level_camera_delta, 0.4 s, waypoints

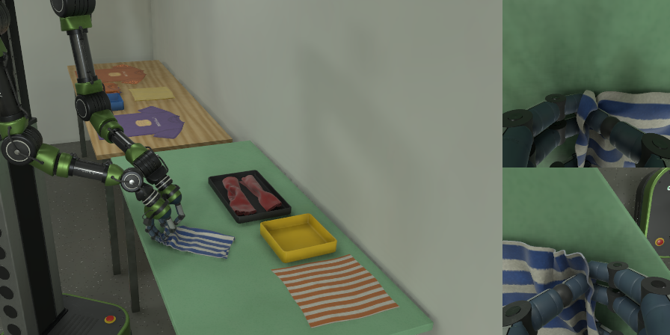R -271 999 1545, 9 99 8, -97 7 23, 0, tips 0 -5 141, 12 8 143, -12 7 144. L -254 998 1622, 4 99 -11, 97 -7 -23, 0, tips 0 6 141, 12 -7 144, -12 -6 144. Base. Camera 1014, 1 43 90, 100 -3 0

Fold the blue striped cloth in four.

R504502499t500507497i500493499m500493498 L504502500500500500501t500493497i500507498m500505498 B500500500
